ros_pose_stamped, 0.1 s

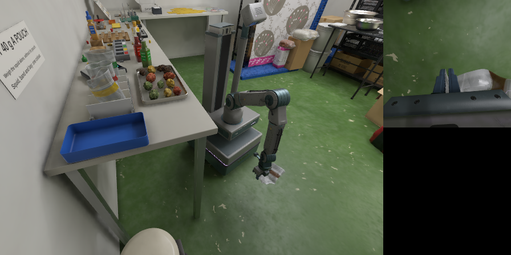R 458 -134 204, 0 0 -100, 23 97 0, 6. Base. Camera 694 -902 1236, -59 47 -66, 62 78 0
pose: {position: {x: 0.4576, y: -0.1340, z: 0.2038}, orientation: {x: -0.115, y: -0.993, z: -0.002, w: 0.002}}
gripper: {position: 0.0058}
base: {forward: 0.0000, left: 0.0000, turn_left: 0.000}

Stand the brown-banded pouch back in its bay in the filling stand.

pose: {position: {x: 0.4589, y: -0.1399, z: 0.1757}, orientation: {x: -0.101, y: -0.995, z: -0.003, w: -0.002}}
gripper: {position: 0.0066}
base: {forward: 0.0001, left: 0.0000, turn_left: 0.000}
